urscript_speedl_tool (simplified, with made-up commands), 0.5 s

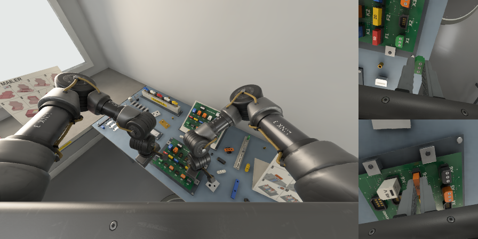R 79 680 174, 0 100 0, -56 0 -83, 8. L -140 621 215, 0 100 0, -56 0 -83, 14. Base. Head 0 52. Camera 739, 0 79 62, 100 0 0

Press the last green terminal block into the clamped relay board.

right: speedl(in_tool([0.002, 0.001, 0.017, 0.00, 0.00, 0.00]), a=5)
right: rq_move(255)
left: speedl(in_tool([0.000, 0.000, 0.000, 0.00, 0.00, 0.00]), a=5)
left: rq_move(255)
set_base([0.000, 0.000, 0.000])
set_head([0.00, 0.00])
